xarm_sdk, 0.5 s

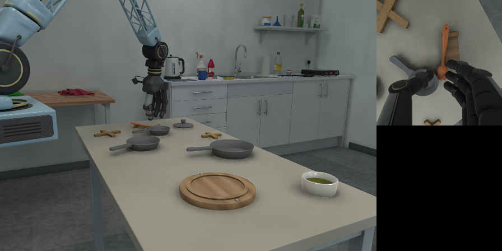R 665 237 77, 3 15 -99, 82 56 10, 26, tips 0 -25 176, 30 26 178, 0 25 178, -30 23 178. Camera -24 -959 336, 58 78 -22, 81 -59 1
arm.set_servo_cartesian([664.5, 236.9, 77.4, 174.1, -6.1, 124.7])
arm.set_gripper_position(148)
arm.move_thumb(0.0, -25.2, 175.8)
arm.move_index(30.3, 25.5, 178.4)
arm.move_middle(0.0, 24.6, 178.1)
arm.move_ring(-30.3, 22.8, 177.8)

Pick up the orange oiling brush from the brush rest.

arm.set_servo_cartesian([655.2, 286.8, 66.6, 176.0, -4.9, 123.7])
arm.set_gripper_position(188)
arm.move_thumb(0.0, -29.4, 175.8)
arm.move_index(30.3, 27.4, 178.4)
arm.move_middle(0.0, 27.4, 178.2)
arm.move_ring(-30.3, 27.7, 178.0)
